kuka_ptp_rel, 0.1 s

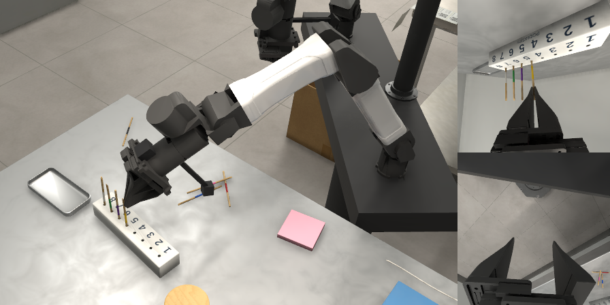R joints 53 32 68 79 92 50, 270 27 106, 4 0 -100, -5 100 0, 75. L joints -18 35 81 7 90 0, 632 484 101, 80 25 -54, -31 95 -1, 3. Camera 499 1192 885, -5 -73 -68, -100 4 4

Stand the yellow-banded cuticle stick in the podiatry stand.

L: PTP_REL {A1 0.00, A2 0.02, A3 0.00, A4 0.09, A5 0.00, A6 0.00}
L: GRIP(15.7)
